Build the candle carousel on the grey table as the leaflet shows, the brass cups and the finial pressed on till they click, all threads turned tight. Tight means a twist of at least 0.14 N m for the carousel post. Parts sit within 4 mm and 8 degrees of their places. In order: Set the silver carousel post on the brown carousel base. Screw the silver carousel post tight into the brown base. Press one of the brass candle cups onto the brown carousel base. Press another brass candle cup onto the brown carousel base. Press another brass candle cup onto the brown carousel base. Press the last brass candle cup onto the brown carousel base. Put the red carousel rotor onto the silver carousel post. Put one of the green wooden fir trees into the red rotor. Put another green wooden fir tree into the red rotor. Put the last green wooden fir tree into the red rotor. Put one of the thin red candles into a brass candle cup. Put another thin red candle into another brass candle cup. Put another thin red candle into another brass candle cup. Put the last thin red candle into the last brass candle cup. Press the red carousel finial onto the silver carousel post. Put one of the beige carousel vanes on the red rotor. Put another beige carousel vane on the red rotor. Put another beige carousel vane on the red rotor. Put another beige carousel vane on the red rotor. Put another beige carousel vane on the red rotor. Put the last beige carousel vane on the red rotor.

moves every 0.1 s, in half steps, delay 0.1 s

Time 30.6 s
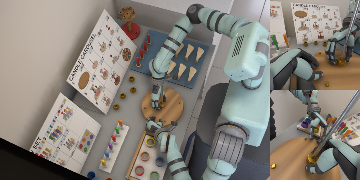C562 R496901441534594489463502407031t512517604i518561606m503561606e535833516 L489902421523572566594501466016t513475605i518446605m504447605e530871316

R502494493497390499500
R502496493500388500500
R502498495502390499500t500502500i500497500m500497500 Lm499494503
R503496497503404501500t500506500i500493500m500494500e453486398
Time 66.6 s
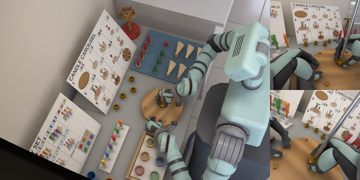C562 R495902441481594470416500553018t509523604i518553606m503556605e562870505 L489902421523572566594501466016t513475605i518446605m504446605e530871316

hold
Rt511526490i499480491m501489495
Rt505511497i499491497m500495498
Rt500499500i500501500m500501500
Rt500499500i499501500
Rt501499500i499502500m500502500
Rt501498500i499502500m500502500
Rt501496500i500504500m500504500
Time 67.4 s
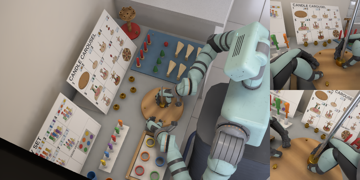C562 R495902441481594470416500554024t509520604i518557606m503558605e562870505 L489902421523572566594501466016t513475605i518446605m504446605e530871316

Rt502491500i500511499m500511500
Rt502492501i500511499m500512500
Rt502495501i500506500m500511500
R500498500i500501500
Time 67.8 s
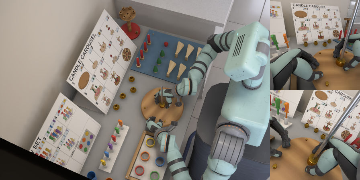C562 R496902441481593470416500554043t511512604i518567605m503569605e562870505 L489902421523572566594501466016t513475605i518446605m504446605e530871316

Rt501500500
Rm501501500
hold
Rt501500500m500499500 Lm498496502
Rm500497500
Rm500496500
Rm500496500
